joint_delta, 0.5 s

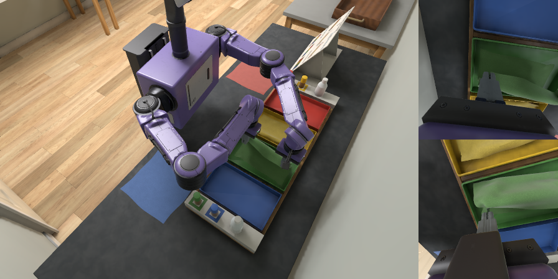R joints 95 33 84 121 -56 -103 37, 373 -48 910, 0 0 -100, 99 -14 0, 1. L joints 93 -6 84 52 63 105 -74, 560 -78 911, 0 0 -100, -99 14 0, 2. Torso joints 709. Base. Camera 555 -632 1800, -30 48 -83, 87 50 -3

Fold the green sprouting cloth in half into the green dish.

R473546496526469508479499 L480463496459496483505502 T501 B500500500
